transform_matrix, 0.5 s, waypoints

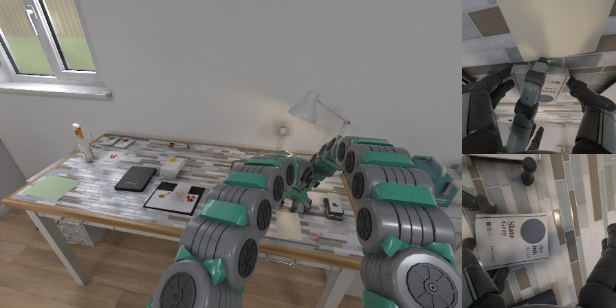R 815 -213 29, 31 25 -92, 93 -28 24, 126, tips 0 -101 126, 12 102 129, -12 102 129. L 745 -199 20, 37 -15 -92, 30 95 -3, 83, tips 0 51 145, 12 -48 147, -12 -48 146. Camera 39 9 713, 84 8 -53, 10 -100 0
right matrix: 0.199 0.929 0.313 0.815 0.926 -0.282 0.251 -0.213 0.322 0.240 -0.916 0.029; gripper: 0.126; thumb: 0.000 -0.101 0.126; index: 0.012 0.102 0.129; middle: -0.012 0.102 0.129
left matrix: -0.880 0.303 0.366 0.745 0.266 0.952 -0.149 -0.199 -0.394 -0.034 -0.919 0.020; gripper: 0.083; thumb: 0.000 0.051 0.145; index: 0.012 -0.048 0.147; middle: -0.012 -0.048 0.146

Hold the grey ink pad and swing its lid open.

right matrix: 0.198 0.929 0.313 0.822 0.926 -0.282 0.251 -0.216 0.321 0.240 -0.916 0.033; thumb: 0.000 -0.102 0.125; index: 0.012 0.102 0.128; middle: -0.012 0.102 0.128
left matrix: -0.880 0.303 0.366 0.745 0.266 0.953 -0.148 -0.199 -0.393 -0.033 -0.919 0.019; gripper: 0.064; thumb: 0.000 0.031 0.144; index: 0.012 -0.033 0.146; middle: -0.012 -0.032 0.146
